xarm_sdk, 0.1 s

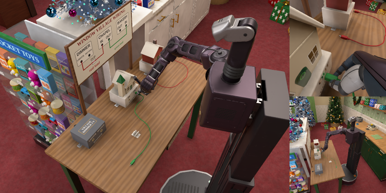R 483 -358 44, 55 8 -83, -34 -89 -31, 2, tips 14 29 104, 14 48 105, 6 38 53, -9 37 47, -19 35 42. Base. Camera 179 689 1189, 17 -66 -73, -97 -25 0
arm.set_servo_cartesian([483.3, -357.6, 44.4, -159.9, -27.4, -30.6])
arm.set_gripper_position(17)
arm.move_thumb(14.0, 28.6, 103.6)
arm.move_index(13.6, 48.0, 105.4)
arm.move_middle(5.7, 37.6, 53.1)
arm.move_ring(-8.6, 36.7, 46.7)
arm.move_little(-18.9, 35.3, 42.4)
base.move(0.0, 0.0, 0.0)

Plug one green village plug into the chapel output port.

arm.set_servo_cartesian([481.3, -357.9, 43.7, -159.7, -27.2, -27.6])
arm.set_gripper_position(3)
arm.move_thumb(20.5, 52.3, 93.2)
arm.move_index(18.4, 23.7, 93.1)
arm.move_middle(5.7, 37.6, 53.0)
arm.move_ring(-8.7, 36.3, 47.0)
arm.move_little(-18.5, 35.3, 42.9)
